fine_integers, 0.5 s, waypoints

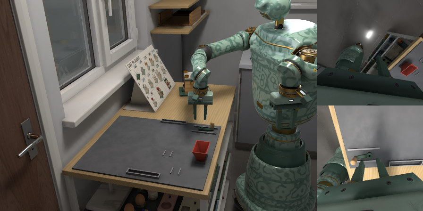R 502 75 80, 0 -1 -100, 94 -34 0, 34. L 322 459 208, -1 0 -100, 99 -17 -1, 38. Base. Camera 944 1332 772, -17 -89 -43, -98 22 -5
50190,7450,8019,25712,17964,-51,3391,32172,45898,20833,-23947,-20209,95,3838,0,0,0

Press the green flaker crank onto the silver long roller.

50147,7651,2866,25716,17968,-39,3391,32182,45872,20837,-23945,-20208,94,3838,2,5,1
